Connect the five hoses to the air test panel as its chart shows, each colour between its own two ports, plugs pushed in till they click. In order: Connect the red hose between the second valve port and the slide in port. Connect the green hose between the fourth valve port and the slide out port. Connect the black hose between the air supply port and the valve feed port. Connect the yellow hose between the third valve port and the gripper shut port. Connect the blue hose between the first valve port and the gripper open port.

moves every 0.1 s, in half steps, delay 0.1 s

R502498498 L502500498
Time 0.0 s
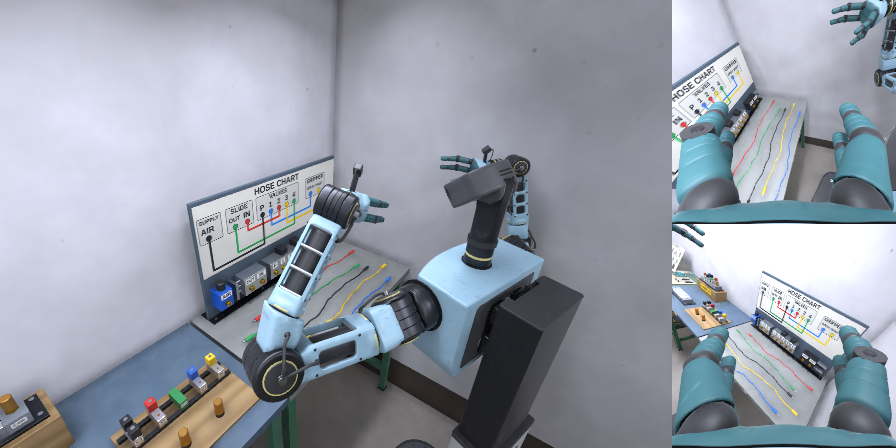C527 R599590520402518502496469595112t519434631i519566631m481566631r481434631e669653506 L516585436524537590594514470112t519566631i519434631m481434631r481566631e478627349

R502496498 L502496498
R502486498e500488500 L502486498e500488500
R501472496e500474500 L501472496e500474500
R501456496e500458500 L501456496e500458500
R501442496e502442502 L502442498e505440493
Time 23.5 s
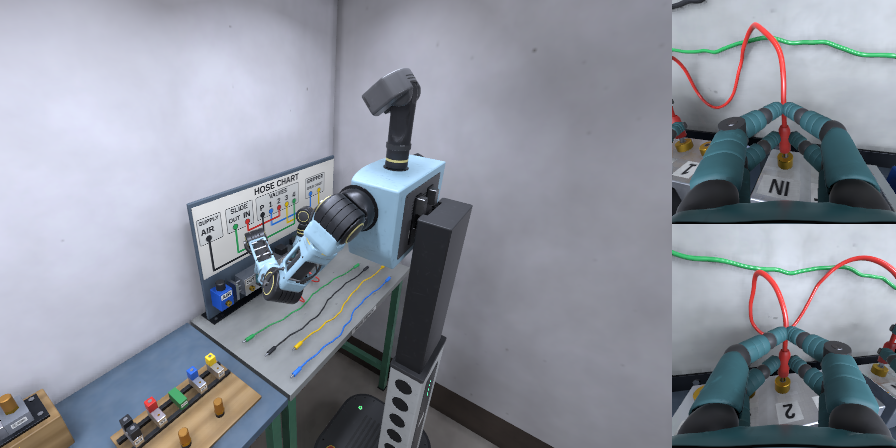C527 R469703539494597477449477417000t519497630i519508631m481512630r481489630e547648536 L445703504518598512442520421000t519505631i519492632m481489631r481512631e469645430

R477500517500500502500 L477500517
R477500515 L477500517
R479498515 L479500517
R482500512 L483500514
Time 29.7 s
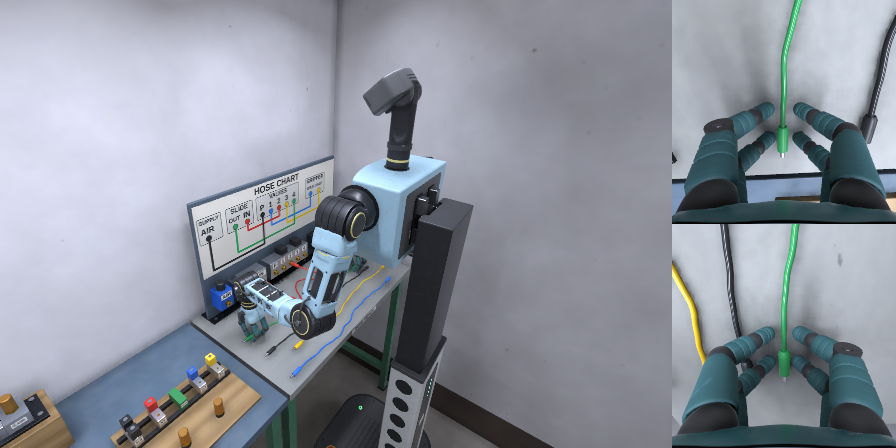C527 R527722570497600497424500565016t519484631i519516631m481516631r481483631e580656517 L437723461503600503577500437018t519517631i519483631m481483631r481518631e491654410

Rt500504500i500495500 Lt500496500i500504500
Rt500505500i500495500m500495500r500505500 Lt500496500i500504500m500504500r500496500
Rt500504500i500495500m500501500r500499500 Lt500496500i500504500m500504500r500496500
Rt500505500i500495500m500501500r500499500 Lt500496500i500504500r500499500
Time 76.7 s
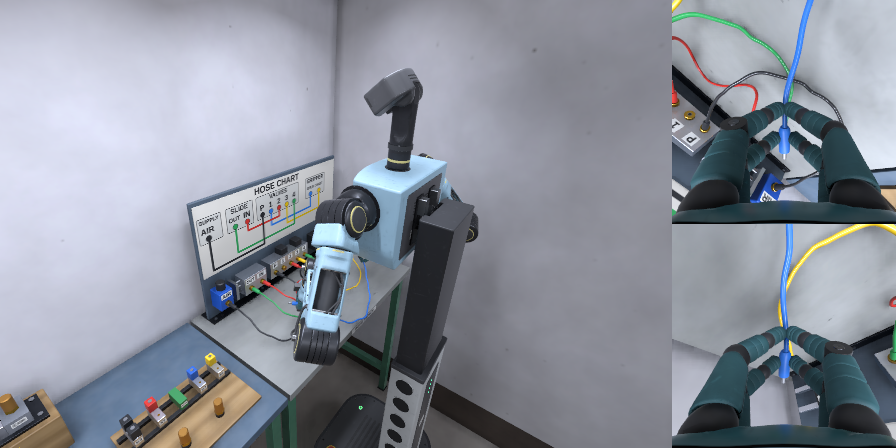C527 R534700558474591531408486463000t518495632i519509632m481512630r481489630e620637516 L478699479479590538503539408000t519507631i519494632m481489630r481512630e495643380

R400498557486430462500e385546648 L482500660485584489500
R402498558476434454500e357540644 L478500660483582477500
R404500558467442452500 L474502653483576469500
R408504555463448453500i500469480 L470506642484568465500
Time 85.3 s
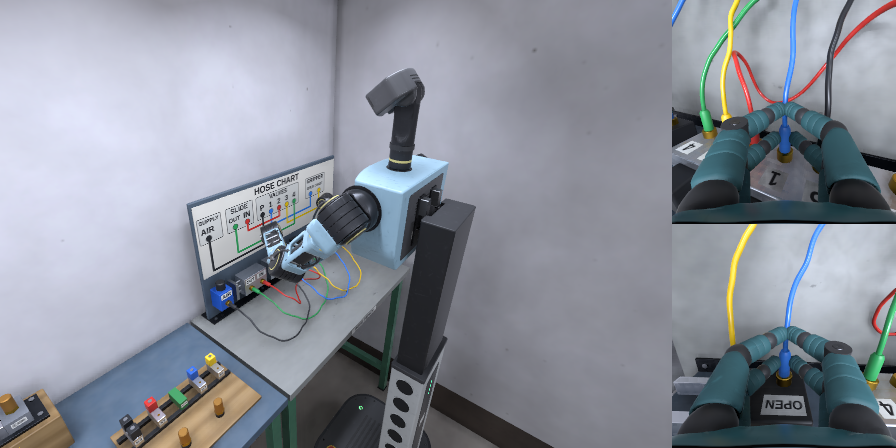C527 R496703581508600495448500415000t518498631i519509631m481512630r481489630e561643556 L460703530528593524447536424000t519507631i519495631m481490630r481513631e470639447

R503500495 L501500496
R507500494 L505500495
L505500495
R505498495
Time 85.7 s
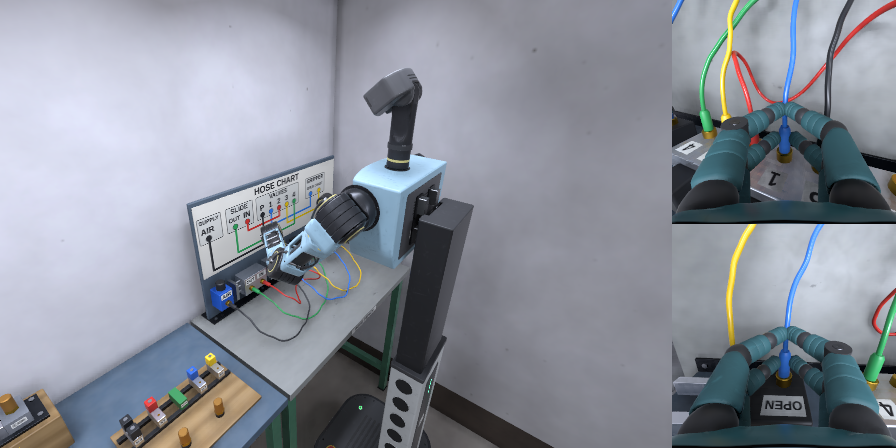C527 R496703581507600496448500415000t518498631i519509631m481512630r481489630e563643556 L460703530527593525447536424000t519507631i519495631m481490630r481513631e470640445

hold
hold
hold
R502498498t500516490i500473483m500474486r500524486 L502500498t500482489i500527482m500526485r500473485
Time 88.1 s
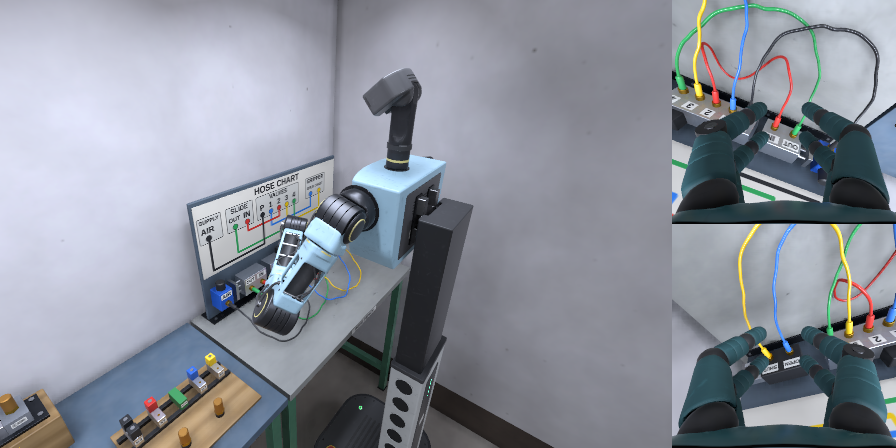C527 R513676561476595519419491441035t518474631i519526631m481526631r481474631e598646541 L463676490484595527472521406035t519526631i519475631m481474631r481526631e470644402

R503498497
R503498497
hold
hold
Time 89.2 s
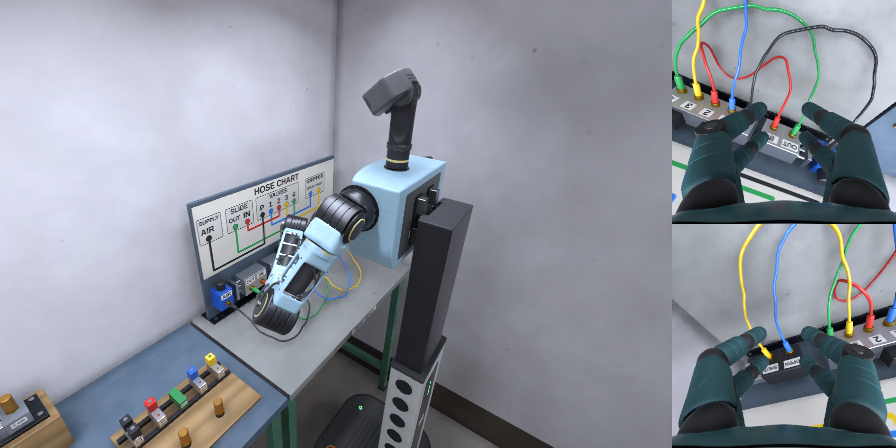C527 R513676561476595519419491441035t518474631i519526631m481526631r481474631e598646541 L463676490483595526473521406035t519526631i519475631m481474631r481526631e470644402

done
